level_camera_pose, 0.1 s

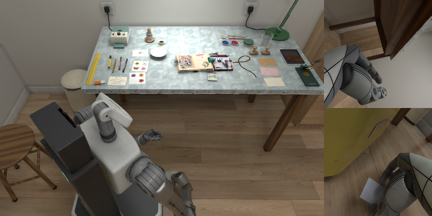R 23 1662 740, -2 100 2, -75 -3 66, 30, tips 15 19 122, 16 83 123, 7 47 80, -11 43 71. L -20 1163 804, 75 -42 -51, -60 -10 -80, 2, tips 16 -37 134, 17 -64 136, 7 -47 80, -11 -44 71. Camera 1666, 0 75 67, 100 0 0
R506915435498600502425497566030t500500500i500500500m500500500r500500500 L495791451575458449440490420002t500500500i500500500m500500500r500500500

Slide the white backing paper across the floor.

R506917435498600502425497566030i500499500m500500499
